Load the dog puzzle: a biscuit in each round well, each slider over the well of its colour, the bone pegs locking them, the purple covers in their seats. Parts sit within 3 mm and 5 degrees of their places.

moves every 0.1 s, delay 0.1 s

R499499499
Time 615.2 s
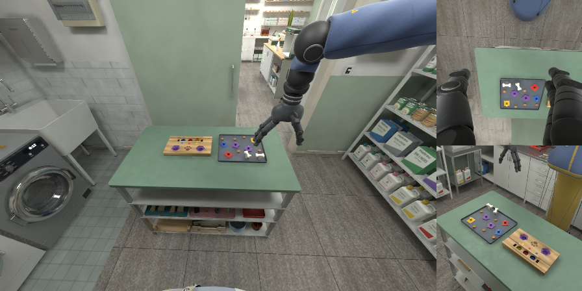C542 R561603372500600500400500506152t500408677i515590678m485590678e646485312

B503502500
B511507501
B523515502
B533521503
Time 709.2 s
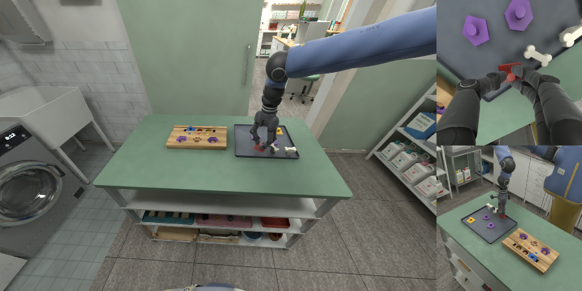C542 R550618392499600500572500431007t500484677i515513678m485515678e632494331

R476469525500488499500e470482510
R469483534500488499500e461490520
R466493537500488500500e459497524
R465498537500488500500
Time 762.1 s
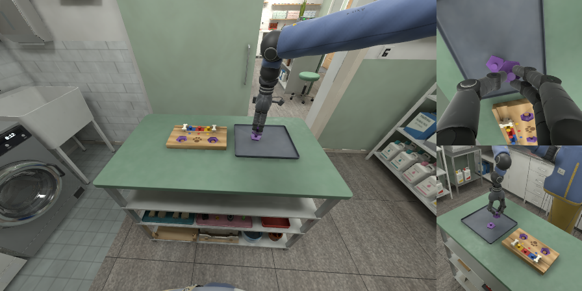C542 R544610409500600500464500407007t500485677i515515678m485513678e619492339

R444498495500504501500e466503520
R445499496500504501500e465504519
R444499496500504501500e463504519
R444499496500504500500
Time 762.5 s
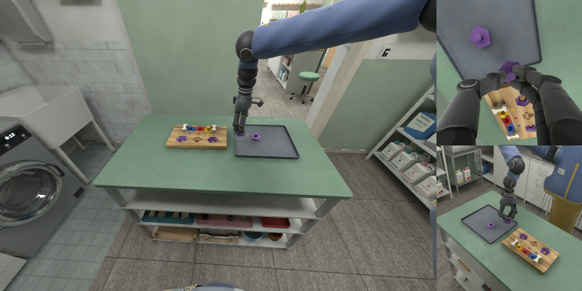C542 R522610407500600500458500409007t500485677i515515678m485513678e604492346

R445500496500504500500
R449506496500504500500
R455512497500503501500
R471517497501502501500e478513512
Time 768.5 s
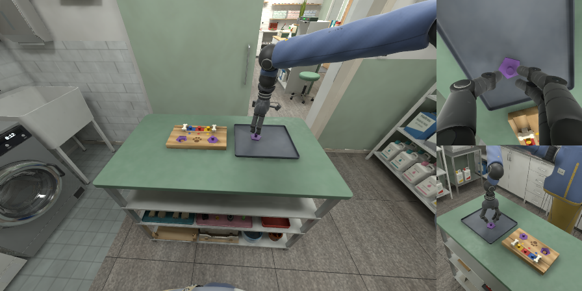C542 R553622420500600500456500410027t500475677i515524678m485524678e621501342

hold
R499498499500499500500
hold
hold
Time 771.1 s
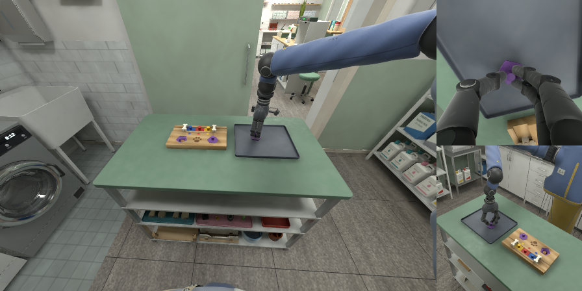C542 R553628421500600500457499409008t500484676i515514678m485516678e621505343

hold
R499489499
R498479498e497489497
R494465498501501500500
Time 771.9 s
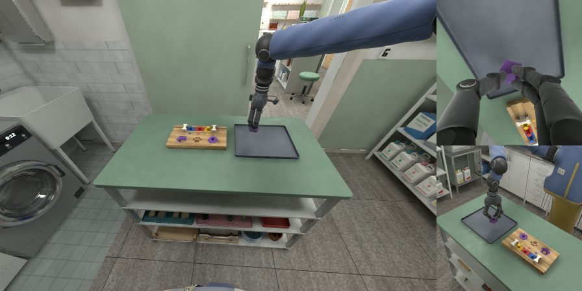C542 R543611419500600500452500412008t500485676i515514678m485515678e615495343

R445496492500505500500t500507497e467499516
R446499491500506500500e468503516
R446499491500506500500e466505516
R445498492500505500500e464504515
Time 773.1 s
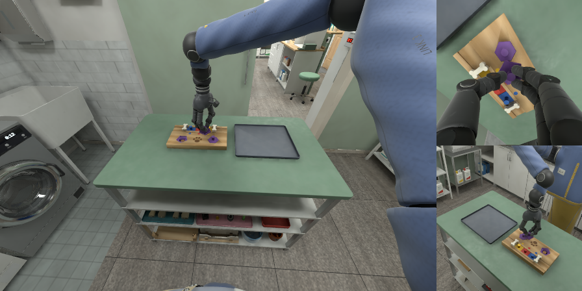C542 R476610411500600500433500426007t500485676i515514678m485515678e566493356

R446500492500505500500
R449506493501505501500i500494498
R455512493501504501500e463514505
R471517495t500507497
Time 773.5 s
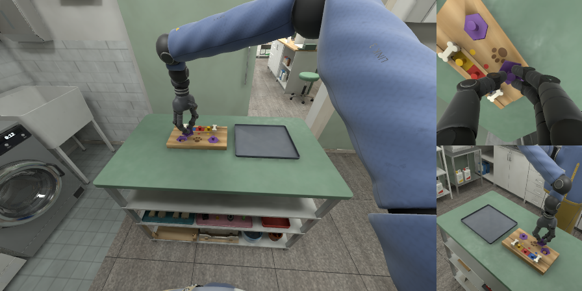C542 R456613408500600500428500431007t500485677i515514678m485515678e550497358

R486516497500501500500m500495498
R497511499
Ri500493497
hold
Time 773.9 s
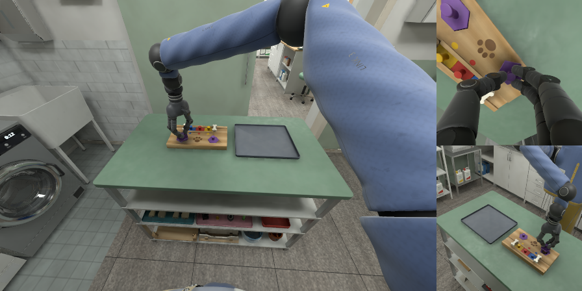C542 R453618407500600500427500431007t500485676i515514678m485515678e546501359

R499498498
hold
hold
hold
R496504504499502502500
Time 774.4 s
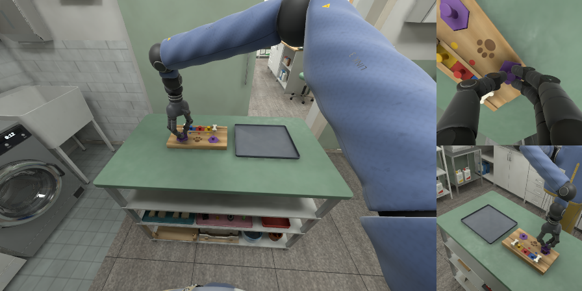C542 R452617407500600500427500431007t500485676i515513678m485515678e546501359

R493508509498504503500
R495510508498504503500
R497508502
R499506499
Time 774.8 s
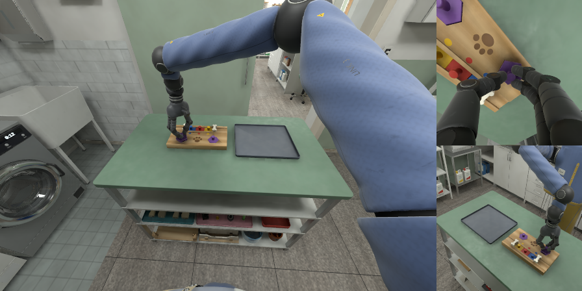C542 R451621410497600497425496435007t500485676i515513678m485515678e546505361

R499505498
R499503499
hold
hold
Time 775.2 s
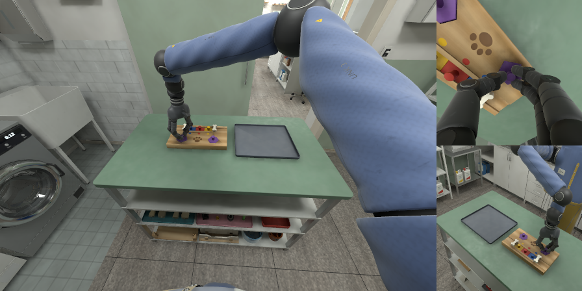C542 R451623410496600498425496435007t500485676i515513678m485515678e546507361

hold
Rt500504499i500497499m500498499
Rt500499500i500499500m500499500
Rt500498500i500501500m500502500
Rt500497500i500503500m500503500
Rt500497500i500504500m500504500
Rt500492500i500510500m500509500
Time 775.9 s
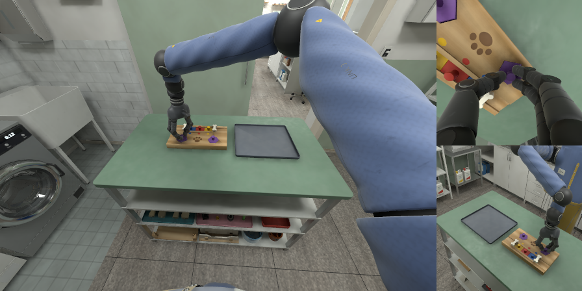C542 R451623410496600498425496435013t500482677i515516678m485518678e546507361

Rt500485500i500517500m500516500
Rt500484500i500517500m500516500
Rm500511500
hold
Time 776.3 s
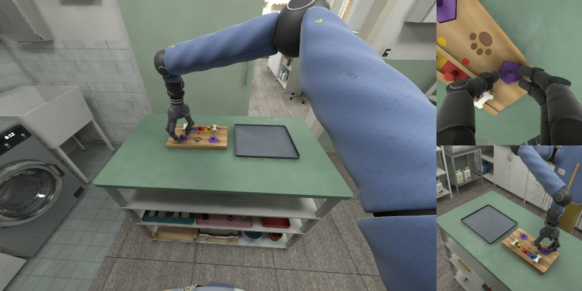C542 R451623410496600498425496435046t500465677i515533678m485534678e546507361

Rt500498500
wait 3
R499496499
R499491499
R500480499
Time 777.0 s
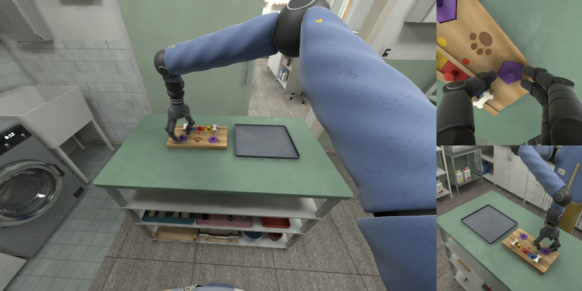C542 R450622410496600498425496435049t500463677i515535678m485536678e546506361

R501467500501500499500
R507457503501500498500e498474490
R516453509e499464485
R526457516501500498500e503462482
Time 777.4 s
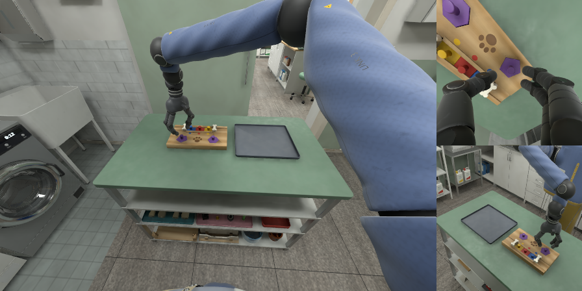C542 R453609411498600499424497434049t500463677i515535678m485536678e547495356

R534465521e508471486
R535474521
R529481518500500499500
R518489511
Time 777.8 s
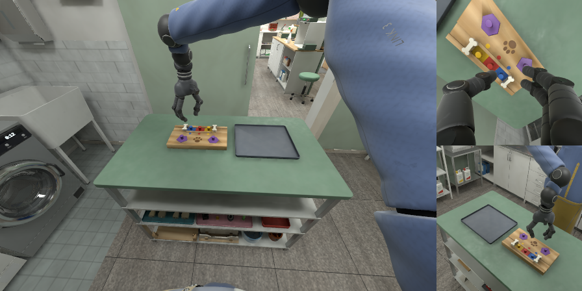C542 R466596420499600500424499435050t500463677i515535678m485536678e552485352

R506494503
R500498499
hold
hold
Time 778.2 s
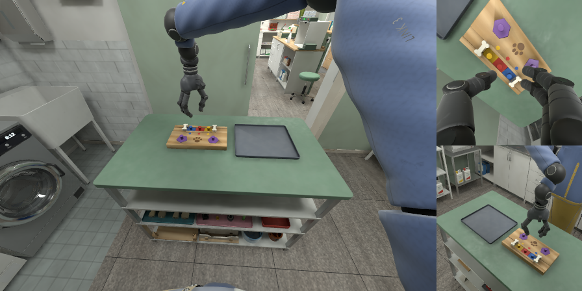C542 R469594422500600500425499434050t500463677i515535678m485536678e553485352

hold
hold
hold
hold
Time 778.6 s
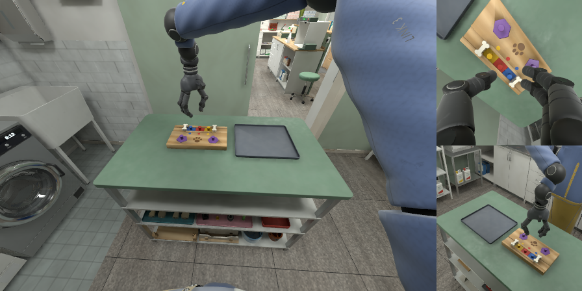C542 R469594422500600500425499434050t500463677i515535678m485536678e553485352

hold
hold
hold
hold
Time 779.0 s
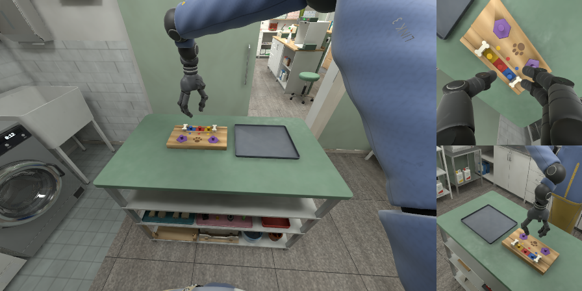C542 R469594422500600500425500434050t500463677i515535678m485536678e553485352

done
